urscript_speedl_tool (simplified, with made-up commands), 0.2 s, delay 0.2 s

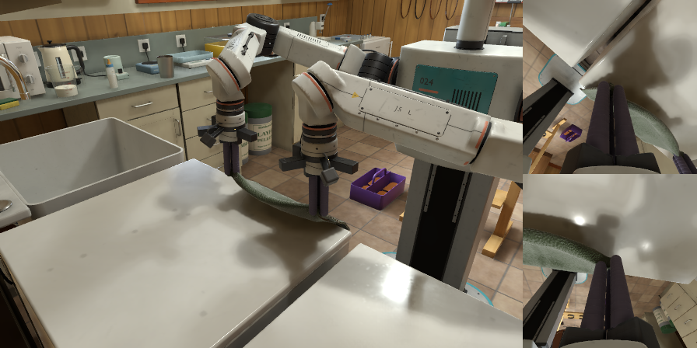R -82 405 805, -3 100 4, -96 -1 -27, 9. L 110 404 618, 5 100 -3, -96 4 -28, 9. Camera 488, -1 46 89, 100 2 0

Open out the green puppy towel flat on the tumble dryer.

right: speedl(in_tool([0.076, 0.114, 0.099, 0.00, 0.00, 0.00]), a=5)
right: rq_move(245)
left: speedl(in_tool([0.063, 0.122, 0.100, 0.00, 0.00, 0.00]), a=5)
left: rq_move(245)
